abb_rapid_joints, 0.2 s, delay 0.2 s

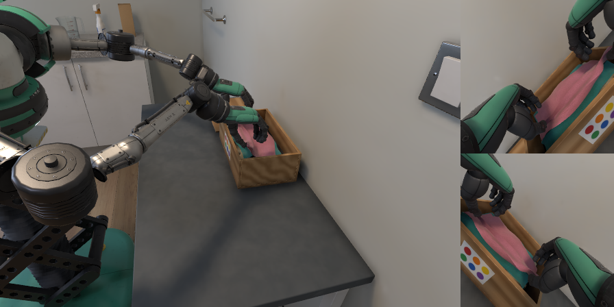R joints 79 41 -72 94 34 -56 48, 671 -122 913, 31 -1 -95, 93 22 30, 28, tips 15 26 125, 21 68 125, 4 68 125, -12 69 122, -28 70 110. L joints 89 31 -86 84 37 -50 53, 693 56 906, 32 0 -95, -91 28 -31, 27, tips 15 -26 124, 21 -68 125, 4 -68 125, -13 -68 121, -28 -70 109. Torso joints 210. Base. Camera 452 -741 1312, 21 80 -56, 97 -24 2
T_ROB_R: MoveAbsJ [78.6,40.7,-72.1,94.1,33.6,-56.2,47.5], vmax, fine, tool0;
T_ROB_R: g_MoveTo 27.5;
T_ROB_R: Set_thumb [14.6,25.6,124.7];
T_ROB_R: Set_index [21.0,68.1,125.5];
T_ROB_R: Set_middle [4.0,68.2,125.5];
T_ROB_R: Set_ring [-12.3,68.6,121.5];
T_ROB_R: Set_little [-27.9,70.2,109.7];
T_ROB_L: MoveAbsJ [88.6,30.6,-85.6,83.7,36.5,-50.2,52.5], vmax, fine, tool0;
T_ROB_L: g_MoveTo 26.9;
T_ROB_L: Set_thumb [15.2,-25.7,124.4];
T_ROB_L: Set_index [20.8,-67.6,125.2];
T_ROB_L: Set_middle [4.3,-67.7,125.1];
T_ROB_L: Set_ring [-12.5,-68.0,121.5];
T_ROB_L: Set_little [-27.9,-70.3,109.3];
Set_torso [210.3];
Set_base [0.0,0.0,0.0];

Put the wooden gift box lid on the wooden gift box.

T_ROB_R: MoveAbsJ [80.4,42.6,-72.8,97.5,35.0,-58.0,48.5], vmax, fine, tool0;
T_ROB_R: g_MoveTo 27.3;
T_ROB_R: Set_thumb [14.6,25.7,124.7];
T_ROB_R: Set_index [21.0,68.4,125.5];
T_ROB_R: Set_middle [4.1,68.4,125.4];
T_ROB_R: Set_ring [-12.2,68.7,121.5];
T_ROB_R: Set_little [-27.8,70.3,109.7];
T_ROB_L: MoveAbsJ [90.6,32.9,-86.2,88.7,37.4,-52.7,54.0], vmax, fine, tool0;
T_ROB_L: g_MoveTo 26.8;
T_ROB_L: Set_thumb [15.1,-25.9,124.4];
T_ROB_L: Set_index [20.7,-67.7,125.3];
T_ROB_L: Set_middle [4.3,-67.8,125.0];
T_ROB_L: Set_ring [-12.5,-67.5,122.0];
T_ROB_L: Set_little [-28.0,-70.2,109.3];
Set_base [0.1,0.0,0.0];
